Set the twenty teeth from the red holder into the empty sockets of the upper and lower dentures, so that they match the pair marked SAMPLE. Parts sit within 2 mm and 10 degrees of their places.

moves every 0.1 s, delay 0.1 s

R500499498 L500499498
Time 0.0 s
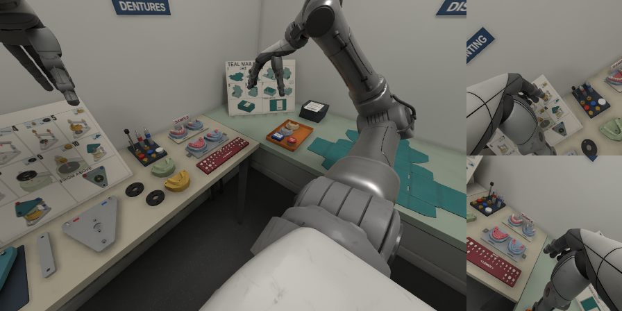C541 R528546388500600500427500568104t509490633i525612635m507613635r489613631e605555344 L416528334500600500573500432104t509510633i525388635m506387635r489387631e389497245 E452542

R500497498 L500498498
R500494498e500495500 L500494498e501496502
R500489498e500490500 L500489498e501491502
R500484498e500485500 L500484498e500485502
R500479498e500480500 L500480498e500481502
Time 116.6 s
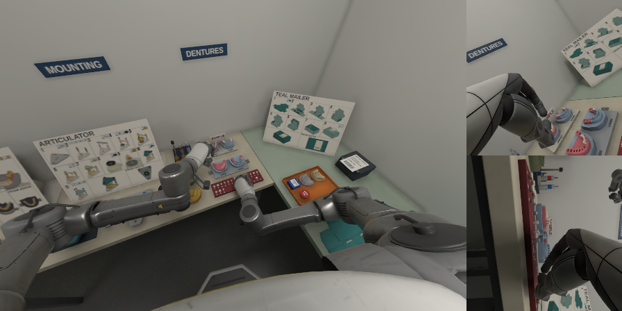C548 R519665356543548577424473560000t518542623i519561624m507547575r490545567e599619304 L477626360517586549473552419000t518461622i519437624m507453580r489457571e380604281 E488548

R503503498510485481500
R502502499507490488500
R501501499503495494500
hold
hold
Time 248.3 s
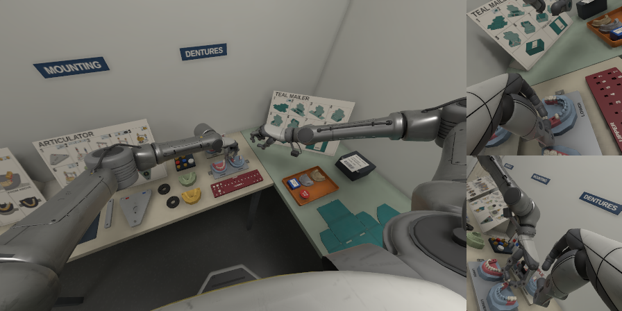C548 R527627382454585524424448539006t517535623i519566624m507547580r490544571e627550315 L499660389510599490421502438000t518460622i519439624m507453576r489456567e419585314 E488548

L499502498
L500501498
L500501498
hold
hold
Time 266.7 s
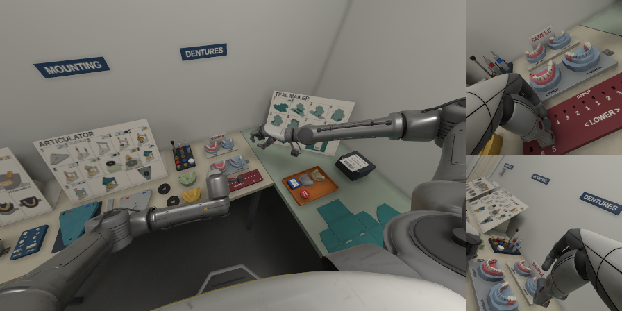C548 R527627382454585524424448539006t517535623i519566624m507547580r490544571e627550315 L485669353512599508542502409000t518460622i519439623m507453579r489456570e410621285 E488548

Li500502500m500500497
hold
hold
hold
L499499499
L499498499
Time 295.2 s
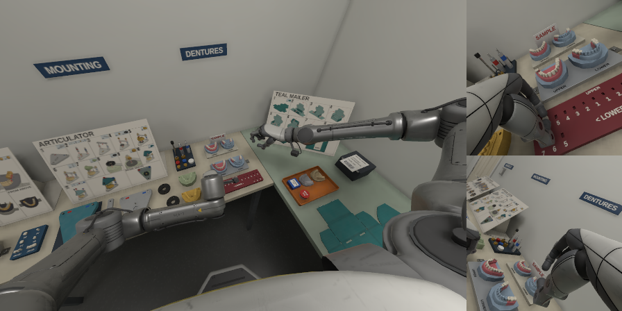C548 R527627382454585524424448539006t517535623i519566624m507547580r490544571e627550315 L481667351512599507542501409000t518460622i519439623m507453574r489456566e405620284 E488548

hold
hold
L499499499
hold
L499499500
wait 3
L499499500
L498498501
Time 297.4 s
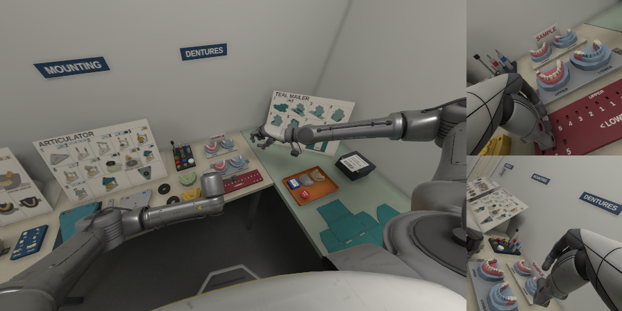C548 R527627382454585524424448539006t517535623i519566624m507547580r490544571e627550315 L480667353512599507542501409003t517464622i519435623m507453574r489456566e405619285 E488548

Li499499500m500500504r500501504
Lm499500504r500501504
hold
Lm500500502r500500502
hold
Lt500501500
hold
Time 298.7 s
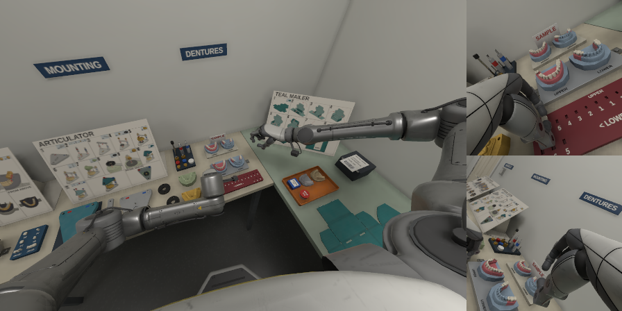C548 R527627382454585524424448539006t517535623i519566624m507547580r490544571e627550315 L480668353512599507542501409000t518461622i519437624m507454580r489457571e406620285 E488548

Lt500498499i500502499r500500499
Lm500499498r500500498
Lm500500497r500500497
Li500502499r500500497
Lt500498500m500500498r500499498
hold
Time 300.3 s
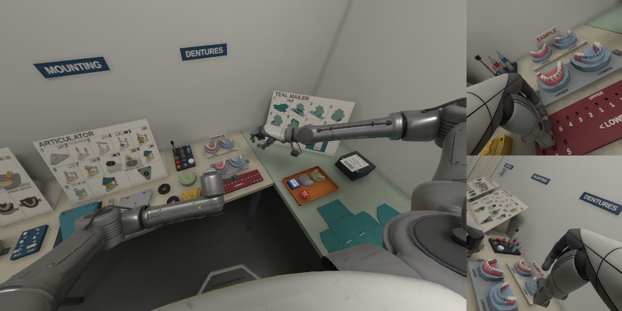C548 R527627382454585524424448539006t517535623i519566624m507547580r490544571e627550315 L480666353512599507542501409000t518461622i519438624m507453576r489456567e405618286 E488548

L499481503500506500500
L498478506500511500500
L496481511500519500500e479476511
L496488515500525500500e474471511
L495494519500528499500e475470511
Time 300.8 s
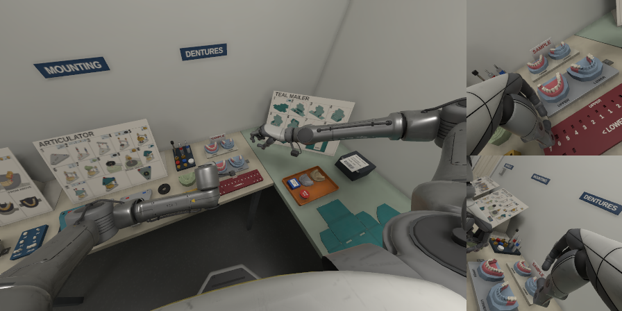C548 R527627382454585524424448539006t517535623i519566624m507547580r490544571e627550315 L479658357513599504522501402000t518461622i519438624m507453576r489456567e397609290 E488548

L495498521500529499500e479471510
L495498523500529499500e483470512
L495498523500529499500e487468514
L495499522500529499500e492465518
L495499521500529499500e497460521
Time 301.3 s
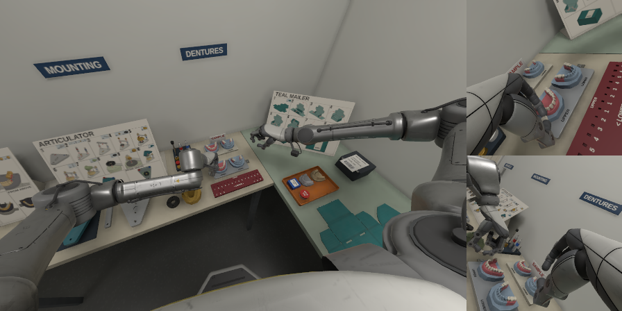C548 R527627382454585524424448539006t517535623i519566624m507547580r490544571e627550315 L478657368513599497470501405000t518461622i519438624m507453576r489456567e389593298 E488548

L495499520500529499500
L496498518500528499500
L496498515500523499500
L496498511500517499500
L498502505500509499500
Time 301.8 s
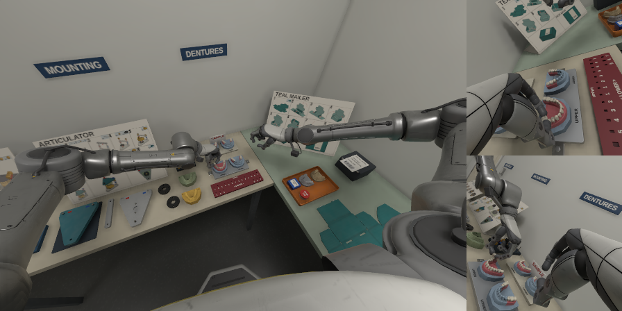C548 R527627382454585524424448540006t517535623i519566624m507547580r490544571e627550314 L476657377510599491429501429000t518461622i519438624m507453576r489456567e394571309 E488548

L499505501
L499505498500501500500
Lt499497499m500500499r500500499
hold
hold
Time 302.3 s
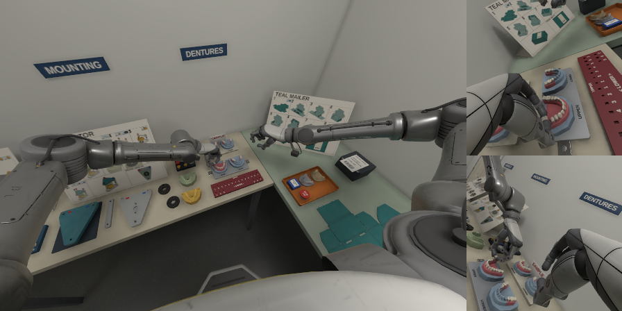C548 R527627382454585524424448539006t517535623i519566624m507547580r490544571e628550315 L476659378511599490425502434000t518461622i519438624m507453576r489456567e396571311 E488548

hold
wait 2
Lt499498499
Lt499498499
Lt499498499
Lt499497499
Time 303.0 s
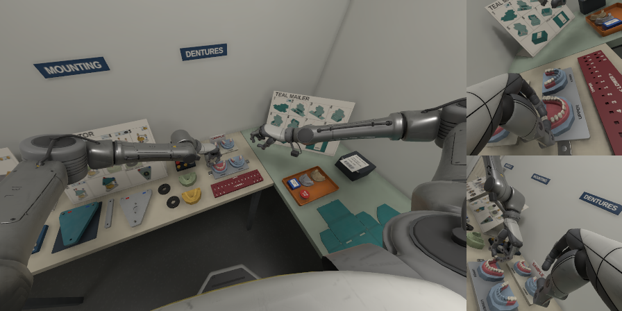C548 R527627382454585524424448539006t517535623i519566624m507547580r490544571e627550315 L476659378511599490425501434000t518461622i519438624m507453575r489456566e396571311 E488548

L500499497t499497499
L500502497t499498499e503499502
L499505497t499498499
L499505498501500500500t499498499
L499503498t499498499
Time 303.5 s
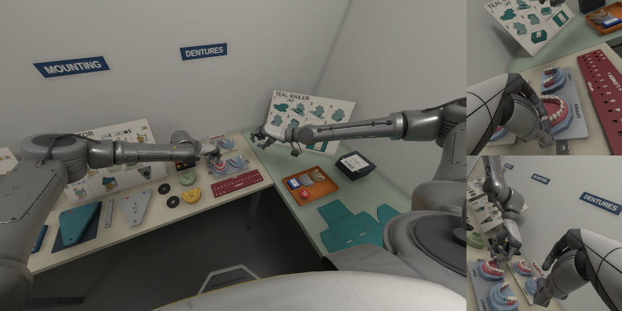C548 R527626382454585524424448539006t517535623i519566624m507547580r490544571e627549315 L476660378511599490425501434000t518461622i519438624m507453575r489456566e396571311 E488548

L500502498t499498499
L500502498t499498499
Lt499498500
Lt499497500
L499500498t499497500
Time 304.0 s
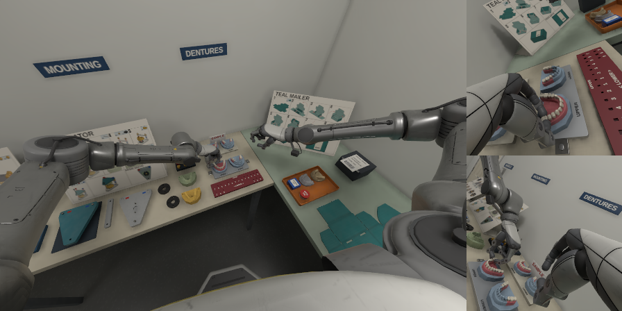C548 R527627382454585524424448539006t517535623i519566624m507547580r490544571e627549315 L476661378511599491425502434000t518461622i519438623m507453575r489456566e396572311 E488548

Lt499497499
Lt499498500
Lt500499500i500501500
Lt500501500i500499500
hold
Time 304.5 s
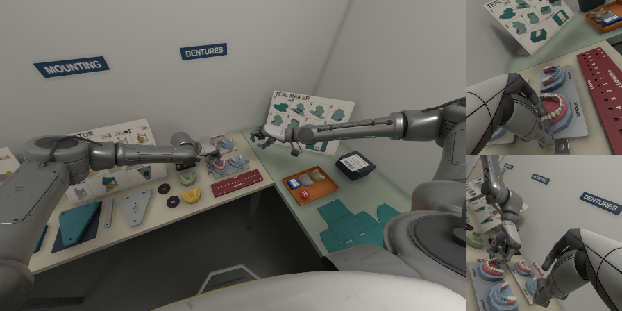C548 R527627382454585524424448539006t517535623i519566624m507547580r490544571e627550315 L476661378511599491425502434000t518461622i519438623m507453575r489456566e396572311 E488548

Lt500502500i500499500
Li500499500
Lt500503501i500498500
Lt499504501
hold
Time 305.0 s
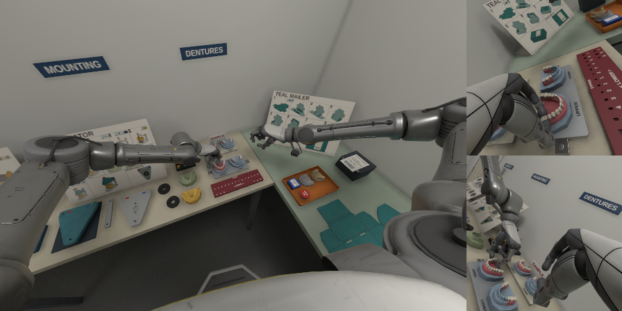C548 R527627382454585524424448539006t517535623i519566624m507547580r490544571e627550315 L476661378510599491425502434002t518462622i519435624m507453575r489456566e396572311 E488548

Lm500500501r500500501
Lt500500499m500500503r500501503
Lt500499500m500500504r500501504
Li499499500
L500498498m499500502r500500502
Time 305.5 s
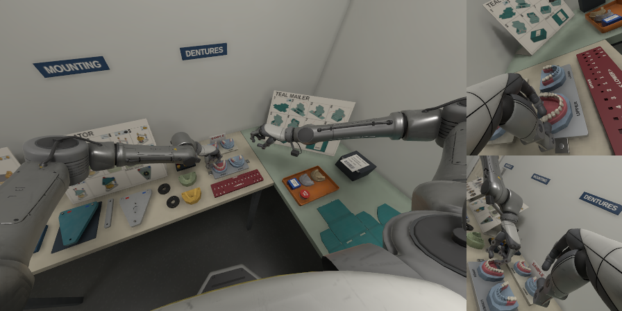C548 R527626382454585524424448539006t517535623i519566624m507547580r490544571e628549315 L476662378510599491425502434005t517465622i519435624m507453578r489457570e396572310 E488548

L500494498
L500487498500499500500t500502500i500499500
L505474494500494500500t499505500i499495500
L512463488500489499500t499508500i499493500
L518459483501484499500
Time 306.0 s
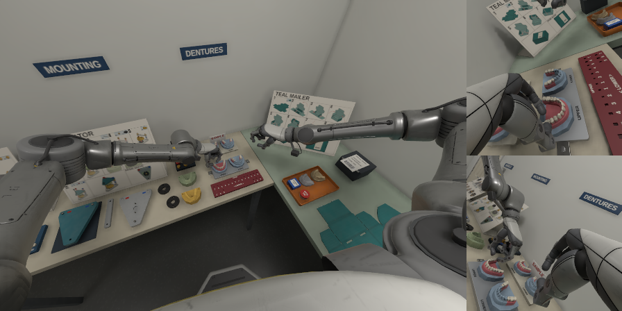C548 R527627382454585524424448539006t517535623i519566624m507547580r490544571e627549314 L478654377511599491429502430010t517468623i518431624m506453580r489457571e392570308 E488548

L522462481501481499500
L521472483501482499500
L517485487501486499500
L510494493500492500500
hold
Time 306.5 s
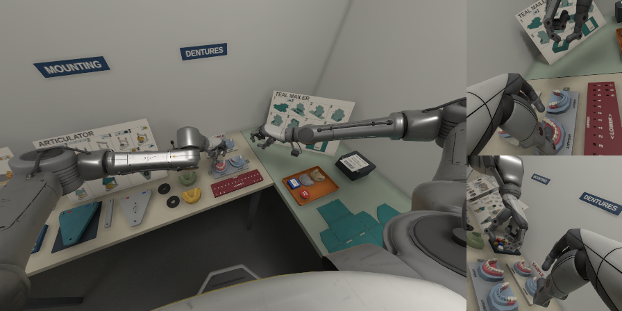C548 R527627382454585524424448539006t517535623i519566624m507547580r490544571e627550315 L488640369514599496452504412017t516473623i517426624m506453580r489457571e391578306 E488548

hold
hold
L499499498
hold
hold
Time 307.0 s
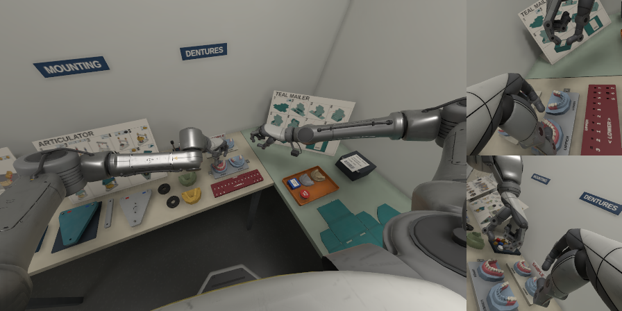C548 R527626382454585524424448539006t517535623i519566624m507547580r490544571e628550315 L488640369514599496453503412017t516473623i517426624m506453580r489457571e391578306 E488548

hold
hold
hold
hold
hold
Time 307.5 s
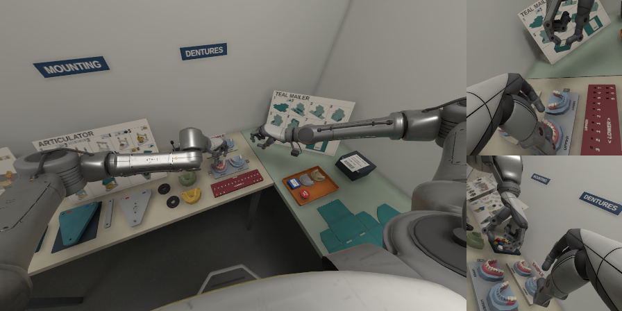C548 R527627382454585524424448539006t517535623i519566624m507547580r490544571e627550315 L488640369514599496453503412017t516473623i517426624m506453580r489457571e391578306 E488548

done
